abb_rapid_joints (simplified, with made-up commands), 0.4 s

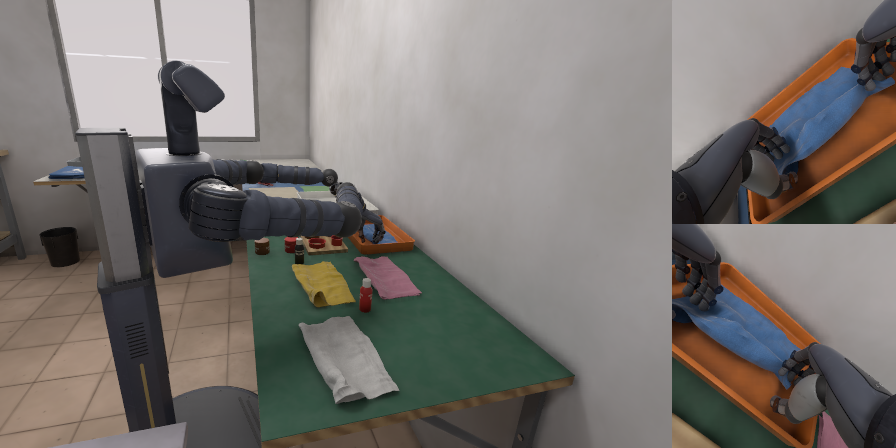R joints 77 -2 -82 58 39 -75 73, 679 64 36, 2 4 -100, 99 -16 2, 31, tips 15 25 124, 21 72 125, 4 70 125, -13 69 122, -27 71 109. L joints 80 36 -84 59 83 -47 3, 732 243 37, 0 -4 -100, -94 34 -2, 29, tips 14 -25 125, 21 -70 125, 4 -68 125, -13 -69 122, -28 -71 109. Torso joints 603. Base. Camera -88 -931 522, 50 80 -33, 85 -52 3
T_ROB_R: MoveAbsJ [77.2,-1.5,-82.1,58.3,39.4,-74.9,73.4], v10, fine, tool0;
T_ROB_R: g_MoveTo 30.5;
T_ROB_R: Set_thumb [14.9,25.2,124.5];
T_ROB_R: Set_index [20.7,71.8,125.2];
T_ROB_R: Set_middle [4.1,69.7,124.9];
T_ROB_R: Set_ring [-12.8,68.8,121.7];
T_ROB_R: Set_little [-27.4,71.3,109.2];
T_ROB_L: MoveAbsJ [79.8,35.8,-84.3,58.6,83.4,-47.4,3.2], v10, fine, tool0;
T_ROB_L: g_MoveTo 29.1;
T_ROB_L: Set_thumb [14.4,-25.1,124.8];
T_ROB_L: Set_index [21.0,-69.8,125.3];
T_ROB_L: Set_middle [3.7,-68.4,125.3];
T_ROB_L: Set_ring [-12.6,-68.9,121.8];
T_ROB_L: Set_little [-27.9,-70.8,109.2];
Set_torso [603.1];
Set_base [0.0,0.0,0.0];

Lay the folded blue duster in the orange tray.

T_ROB_R: MoveAbsJ [79.3,-0.9,-80.8,60.2,39.9,-77.3,73.0], v80, fine, tool0;
T_ROB_R: g_MoveTo 31.2;
T_ROB_R: Set_thumb [14.9,23.5,124.5];
T_ROB_R: Set_index [20.7,69.8,125.2];
T_ROB_R: Set_middle [4.3,69.7,124.7];
T_ROB_R: Set_ring [-12.8,70.7,121.7];
T_ROB_R: Set_little [-27.3,71.8,109.2];
T_ROB_L: MoveAbsJ [83.1,37.3,-85.8,61.0,84.7,-48.2,4.6], v80, fine, tool0;
T_ROB_L: g_MoveTo 31.3;
T_ROB_L: Set_thumb [15.0,-24.0,124.8];
T_ROB_L: Set_index [20.9,-70.0,125.3];
T_ROB_L: Set_middle [3.7,-69.3,125.3];
T_ROB_L: Set_ring [-12.6,-70.3,121.8];
T_ROB_L: Set_little [-27.9,-72.2,109.2];
Set_torso [602.1];
